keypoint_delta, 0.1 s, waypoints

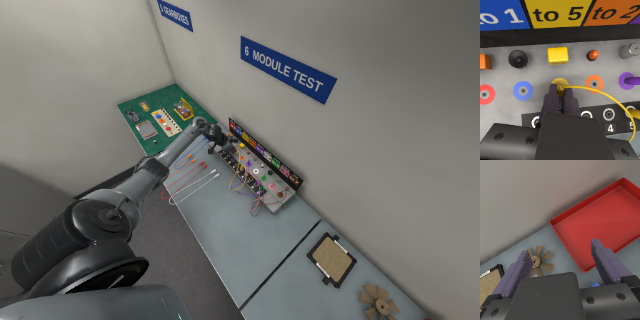R 501 575 -218, 71 67 20, 27 0 -96, 94. L -37 737 594, 44 88 20, 41 0 -91, 11. Base. Head 50 55. Camera 799, 0 82 58, 100 0 0

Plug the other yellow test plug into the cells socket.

R501499500497502500499502501 L500499500506500487495500513 B500500500 E497500
